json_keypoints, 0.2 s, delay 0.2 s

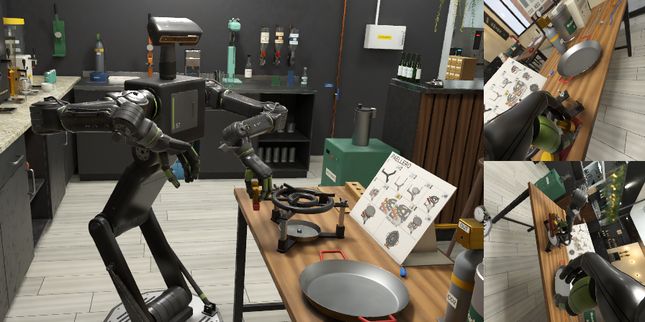R 403 -428 313, 42 2 -91, 15 98 9, 27, tips 15 26 125, 21 68 126, 4 68 125, -13 69 122, -27 70 109. L 455 -79 171, 0 1 -100, -100 0 0, 18, tips 16 -29 124, 24 -62 125, 6 -61 125, -10 -40 65, -21 -39 58. Base. Camera 1130 -1421 734, -46 84 -28, 87 49 5
{"right": {"points": [353.4, -430.4, 421.8, 399.9, -451.0, 310.6, 407.1, -404.7, 315.0], "thumb": [14.9, 25.7, 124.8], "index": [21.1, 68.1, 125.5], "middle": [4.1, 67.7, 125.0], "ring": [-12.6, 68.9, 121.8], "little": [-27.2, 70.0, 109.1]}, "left": {"points": [455.8, -80.1, 291.2, 436.3, -79.5, 171.3, 474.1, -79.4, 171.1], "thumb": [15.8, -28.6, 124.0], "index": [23.6, -61.7, 125.0], "middle": [6.3, -61.0, 125.2], "ring": [-9.9, -40.5, 64.7], "little": [-21.2, -39.3, 58.3]}, "base": [0.0, 0.0, 0.000]}

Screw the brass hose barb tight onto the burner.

{"right": {"points": [353.4, -429.9, 421.7, 399.9, -450.8, 310.5, 407.2, -404.3, 314.9], "thumb": [15.0, 25.8, 124.8], "index": [21.1, 68.8, 125.2], "middle": [4.1, 68.3, 125.0], "ring": [-12.6, 68.7, 121.8], "little": [-27.1, 70.0, 109.1]}, "left": {"points": [454.3, -80.3, 290.6, 446.9, -71.9, 170.7, 461.1, -87.4, 170.6], "thumb": [15.3, -44.8, 118.8], "index": [22.8, -53.8, 122.0], "middle": [5.6, -51.5, 120.9], "ring": [-9.9, -40.4, 60.4], "little": [-20.3, -40.3, 55.1]}}
